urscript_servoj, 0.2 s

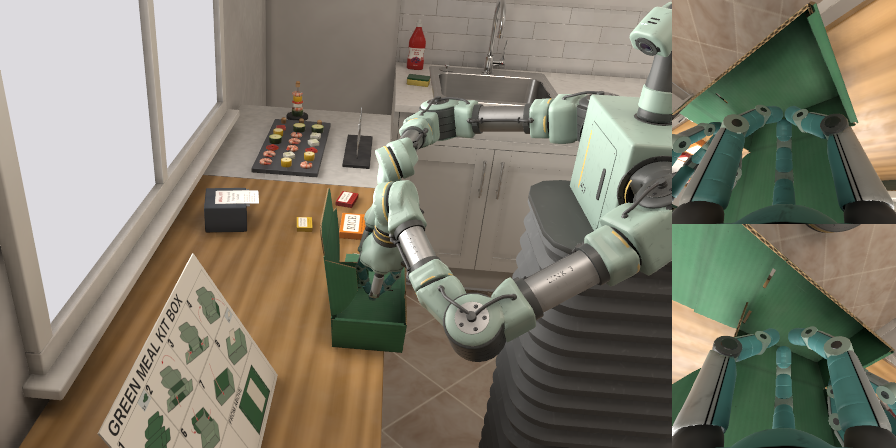R joints 77 27 -87 101 105 -95 7, 502 -65 974, 8 15 -99, -9 99 14, 13, tips 0 -15 147, 13 7 146, -13 7 146. L joints 56 21 -55 102 104 -126 16, 507 51 983, 11 -21 -97, 7 98 -20, 4, tips 0 10 147, 9 -5 147, -9 -5 147. Torso joints 467. Base. Camera 534 1204 1765, 4 -88 -48, -100 -8 5
servoj([1.3514, 0.4792, -1.5239, 1.7591, 1.8348, -1.6567, 0.1215]) # right
rq_move(231) # right
set_thumb([0.000, -0.015, 0.147]) # right
set_index([0.013, 0.007, 0.146]) # right
set_middle([-0.013, 0.007, 0.146]) # right
servoj([0.9844, 0.3601, -0.9605, 1.7720, 1.8209, -2.1966, 0.2720]) # left
rq_move(247) # left
set_thumb([0.000, 0.010, 0.147]) # left
set_index([0.009, -0.005, 0.147]) # left
set_middle([-0.009, -0.005, 0.147]) # left
set_torso([0.467])
set_base([0.000, 0.000, 0.0000])

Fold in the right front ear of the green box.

servoj([1.4194, 0.5574, -1.5847, 1.8496, 1.9600, -1.7719, 0.0670]) # right
rq_move(230) # right
set_index([0.013, 0.007, 0.147]) # right
set_middle([-0.013, 0.007, 0.147]) # right
servoj([0.8750, 0.2824, -0.9124, 1.6513, 1.6015, -2.1045, 0.1261]) # left
rq_move(248) # left
set_base([0.000, 0.000, -0.0001])
